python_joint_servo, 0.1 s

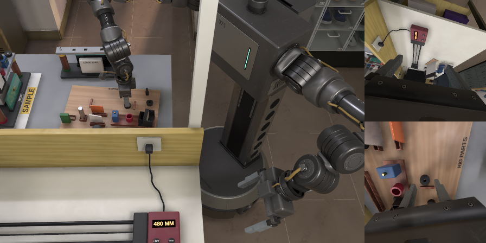R joints 97 37 -121 119 -63 -8 18, 434 -265 61, 0 0 -100, -49 -87 0, 46. L joints 148 75 -123 108 -72 21 95, 498 454 384, 47 -33 -82, 57 82 0, 110. Torso joints 748. Base. Camera 867 605 1226, -38 -44 -81, -79 61 4
right.servo_j([1.687, 0.649, -2.118, 2.079, -1.104, -0.143, 0.311])
right.gripper.move(0.046)
left.servo_j([2.580, 1.303, -2.141, 1.891, -1.252, 0.372, 1.651])
left.gripper.move(0.110)
torso.move(0.748)
base.move(0.000, 0.000, 0.000)

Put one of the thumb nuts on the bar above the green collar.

right.servo_j([1.674, 0.649, -2.120, 2.069, -1.097, -0.153, 0.301])
left.servo_j([2.580, 1.302, -2.141, 1.892, -1.252, 0.372, 1.652])
